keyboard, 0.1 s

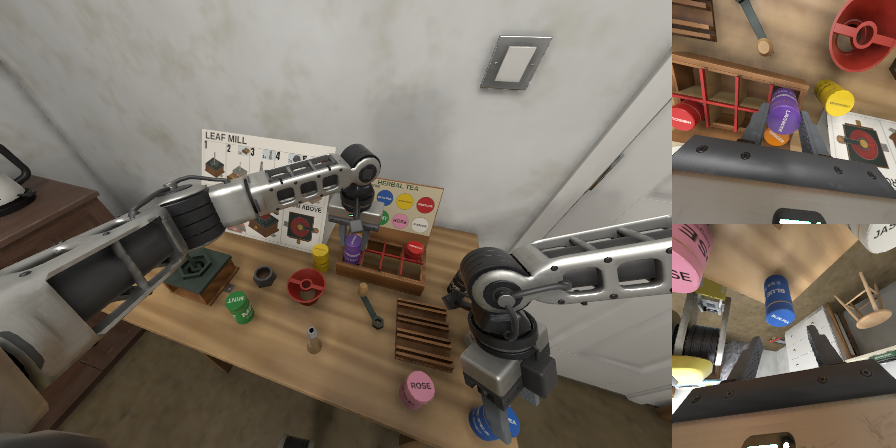R 248 400 50, 30 83 -48, 85 0 53, 62. L 43 409 372, 0 100 0, -95 0 31, 40. Base. Head 9 43. Camera 514, 0 68 73, 100 0 0

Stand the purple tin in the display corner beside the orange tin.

L> f8 x10
